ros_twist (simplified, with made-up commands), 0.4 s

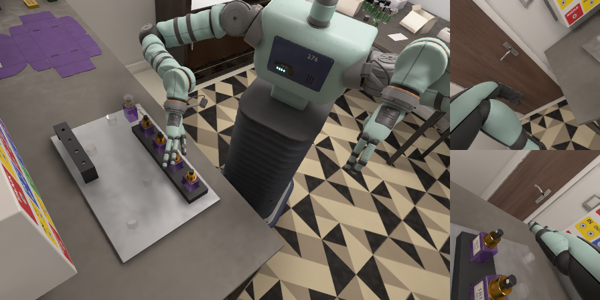R 485 -188 117, 24 11 -97, 88 41 26, 25, tips 46 87 63, 22 120 81, 4 129 86. L 414 227 355, 0 0 -100, -100 0 0, 81, tips 13 10 103, 18 -89 104, 3 -90 105. Base. Camera 905 119 784, -60 -22 -77, -49 86 14

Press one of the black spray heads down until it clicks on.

right_twist: {linear: {x: 0.076, y: 0.150, z: -0.092}, angular: {x: 0.12, y: -0.45, z: -0.86}}
right_gripper: {position: 0.025}
right_thumb: {thumb_x: 0.000, thumb_y: 0.000, thumb_z: 0.000}
right_index: {index_x: 0.000, index_y: 0.000, index_z: 0.000}
right_middle: {middle_x: 0.000, middle_y: 0.000, middle_z: 0.000}
left_twist: {linear: {x: 0.000, y: 0.002, z: 0.000}, angular: {x: 0.00, y: 0.00, z: 0.00}}
left_gripper: {position: 0.081}
left_thumb: {thumb_x: 0.000, thumb_y: 0.000, thumb_z: 0.000}
left_index: {index_x: 0.000, index_y: 0.000, index_z: 0.000}
left_middle: {middle_x: 0.000, middle_y: 0.000, middle_z: 0.000}
cmd_vel: {linear: {x: 0.000, y: 0.000}, angular: {z: 0.000}}
